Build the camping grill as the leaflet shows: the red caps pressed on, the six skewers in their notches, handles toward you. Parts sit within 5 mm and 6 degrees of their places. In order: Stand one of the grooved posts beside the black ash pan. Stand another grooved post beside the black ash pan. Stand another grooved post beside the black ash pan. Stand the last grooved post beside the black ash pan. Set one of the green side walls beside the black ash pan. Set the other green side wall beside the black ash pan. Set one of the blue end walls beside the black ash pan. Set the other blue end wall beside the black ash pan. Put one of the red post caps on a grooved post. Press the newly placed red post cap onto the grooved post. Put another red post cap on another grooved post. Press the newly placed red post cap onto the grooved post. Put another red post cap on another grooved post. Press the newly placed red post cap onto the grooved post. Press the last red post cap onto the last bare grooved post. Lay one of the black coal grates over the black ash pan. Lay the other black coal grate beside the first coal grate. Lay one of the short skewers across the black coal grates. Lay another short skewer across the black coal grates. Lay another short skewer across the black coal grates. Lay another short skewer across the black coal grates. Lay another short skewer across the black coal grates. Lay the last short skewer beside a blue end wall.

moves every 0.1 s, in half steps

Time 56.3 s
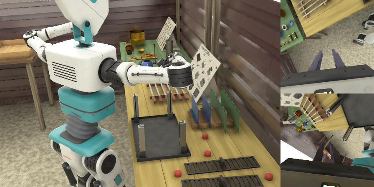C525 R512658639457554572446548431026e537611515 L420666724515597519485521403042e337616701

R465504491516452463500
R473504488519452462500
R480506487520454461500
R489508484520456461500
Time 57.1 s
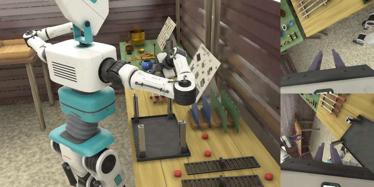C525 R510662632451567556536574444026e541631520 L420666724515597519485521403042e337616701

R542516470519462452500e487422479
R557518464516466448500e473388473
R572520460513468447500e465394471
R581520451507472449500e460422471
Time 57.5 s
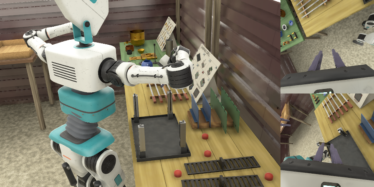C525 R524666623465578552575557466026e536611515 L420666724515597519485521403042e337616701

R584520443502476451500e458438472
R583516436499478453500
R580516433494482458500
R576514427490488463500
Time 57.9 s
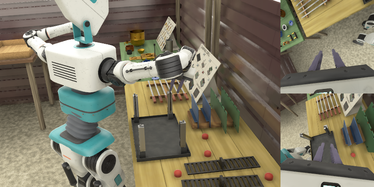C525 R542670609486587547594527478026e526599509 L420666724515597519485521403042e337616701

R572510422487490466500
R563506423485492469500
R554504428483494475500
R540502444486496483500
